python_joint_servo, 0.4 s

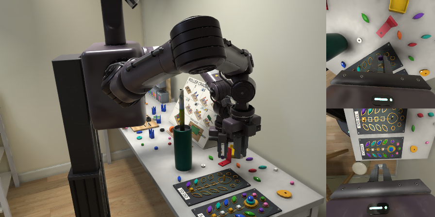R joints 133 53 -134 122 -71 17 44, 412 -250 1036, 0 0 -100, 95 30 0, 12. L joints 95 8 -117 90 -64 5 58, 446 0 890, 0 0 -100, 92 -40 0, 13. Torso joints 780. Base. Camera 96 -957 1460, 11 94 -33, 99 -13 -5
right.servo_j([2.323, 0.923, -2.337, 2.124, -1.232, 0.293, 0.774])
right.gripper.move(0.012)
left.servo_j([1.662, 0.137, -2.043, 1.571, -1.111, 0.085, 1.020])
left.gripper.move(0.013)
torso.move(0.780)
base.move(0.000, 0.000, 0.000)

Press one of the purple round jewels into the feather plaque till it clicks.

right.servo_j([2.028, 1.071, -2.275, 2.140, -1.203, 0.023, 0.698])
right.gripper.move(0.000)
left.servo_j([1.594, 0.064, -2.091, 1.521, -1.052, 0.045, 0.946])
left.gripper.move(0.000)
